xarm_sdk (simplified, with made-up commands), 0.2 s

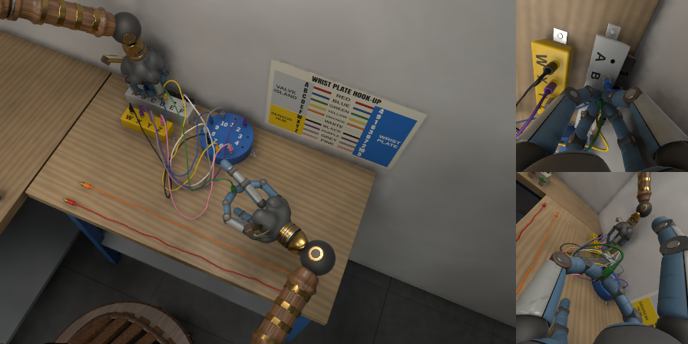R 593 -82 190, 12 98 -18, 99 -12 0, 7, tips 0 -14 162, 115 0 177, 0 13 161, -116 0 177. L 765 366 75, 10 -6 -99, 25 97 -3, 7, tips 0 12 178, 14 0 178, 0 -15 178, -13 0 178. Base. Camera 214 -379 1243, 39 23 -89, 59 -81 5
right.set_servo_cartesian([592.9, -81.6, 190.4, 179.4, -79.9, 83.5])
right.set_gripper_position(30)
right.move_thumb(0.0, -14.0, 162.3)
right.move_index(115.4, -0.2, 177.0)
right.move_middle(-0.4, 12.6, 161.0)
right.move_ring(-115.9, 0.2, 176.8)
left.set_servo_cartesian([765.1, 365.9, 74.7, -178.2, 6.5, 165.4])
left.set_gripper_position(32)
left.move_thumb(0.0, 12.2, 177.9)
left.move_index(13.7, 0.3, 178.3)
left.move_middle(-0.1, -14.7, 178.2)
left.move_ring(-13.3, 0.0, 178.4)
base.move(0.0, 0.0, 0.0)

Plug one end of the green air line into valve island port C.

right.set_servo_cartesian([594.0, -81.1, 190.0, 179.8, -79.8, 83.1])
right.set_gripper_position(0)
right.move_thumb(0.0, -5.0, 155.4)
right.move_middle(-0.8, 0.5, 152.8)
left.set_servo_cartesian([766.2, 366.0, 62.7, -178.0, 6.3, 165.5])
left.set_gripper_position(0)
left.move_thumb(0.0, -1.6, 169.3)
left.move_index(-8.0, 0.3, 165.4)
left.move_middle(0.0, 6.8, 164.7)
left.move_ring(7.6, 0.0, 164.5)
